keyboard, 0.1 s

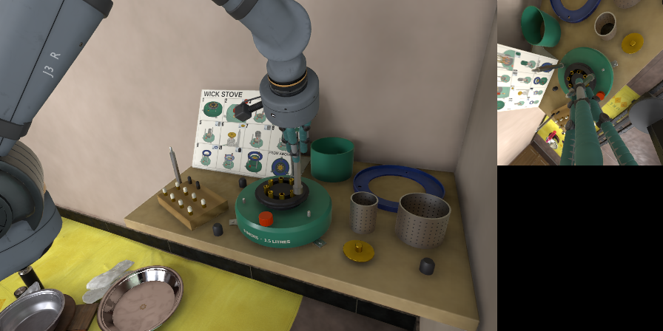R 76 289 601, 11 87 48, 74 25 -62, 19. Base. Camera 523, -5 46 88, 99 11 0

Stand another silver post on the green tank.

> d6 f9 s8 x8
